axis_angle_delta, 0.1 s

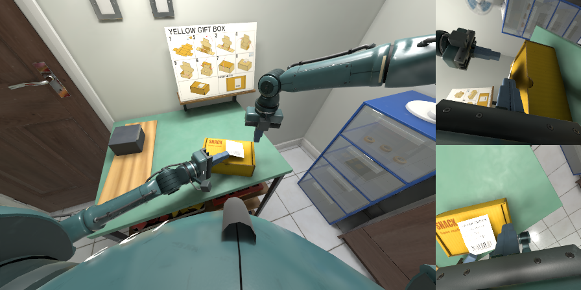R 509 -98 899, 0 1 -100, -1 -100 -1, 0. L 440 15 870, 65 -75 -12, -8 9 -99, 0. Base. Head 6 47. Camera 109 8 1280, 68 7 -73, 10 -100 0

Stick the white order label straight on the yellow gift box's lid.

right position: 0.0 0.0 0.0
left position: 0.0 0.0 -0.3; rotation: -0.47 -0.49 -0.73 0.6
base: 0.0 0.0 0.0
